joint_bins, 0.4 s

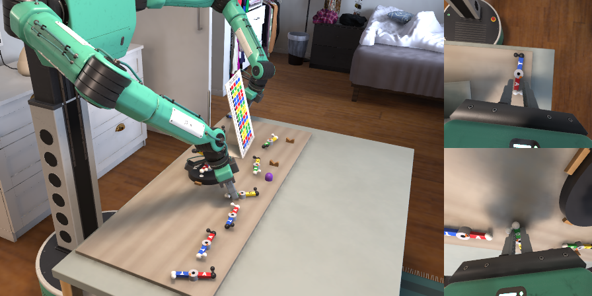R joints 78 23 -122 82 62 -35 47, 647 -93 29, 32 21 -93, -54 84 0, 11. L joints 82 59 -122 90 95 -70 23, 465 446 64, -37 4 -93, 11 99 0, 21. Torso joints 777. Base. Camera 1040 -1094 770, -35 81 -48, 91 41 3

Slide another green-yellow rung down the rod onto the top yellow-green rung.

137 133 131 140 132 121 126 1 128 128 128 128 128 128 128 49 128 128 128 128
